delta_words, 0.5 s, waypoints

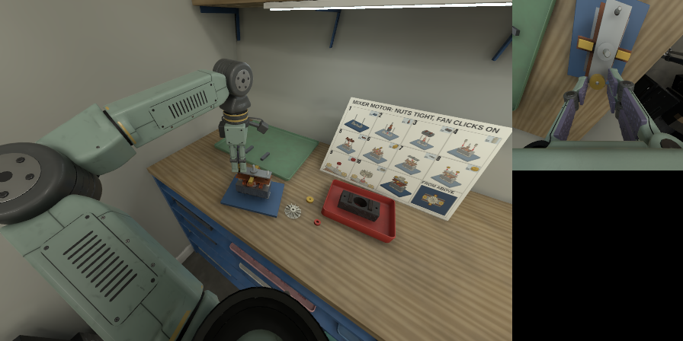R -52 346 422, 0 100 0, -3 0 -100, 31. Base. Head 3 42. Camera 1349, 0 67 74, 100 0 0

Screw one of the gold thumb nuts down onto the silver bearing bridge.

R away 1 ccw 69 B500500499
